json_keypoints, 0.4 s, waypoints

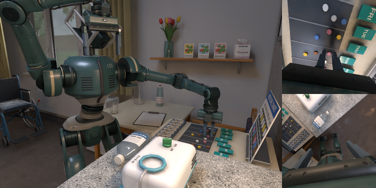R 347 -64 1284, 0 0 -100, 0 -100 0, 110. L 478 422 881, 1 0 -100, 90 43 1, 21. Base. Camera 999 -333 1287, -81 54 -23, 56 83 0
{"right": {"points": [346.7, -63.7, 1404.3, 346.8, 1.5, 1284.4, 346.7, -128.5, 1284.3]}, "left": {"points": [476.9, 422.1, 1001.1, 496.1, 430.8, 881.2, 459.5, 413.1, 880.9]}, "base": [0.0, 0.0, 0.000]}

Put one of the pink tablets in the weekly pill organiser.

{"right": {"points": [346.7, -63.6, 1404.3, 346.7, 1.5, 1284.4, 346.6, -128.5, 1284.3]}, "left": {"points": [476.4, 422.3, 1001.1, 486.4, 426.6, 881.2, 468.4, 417.9, 881.1]}, "base": [-0.3, 0.0, 0.000]}
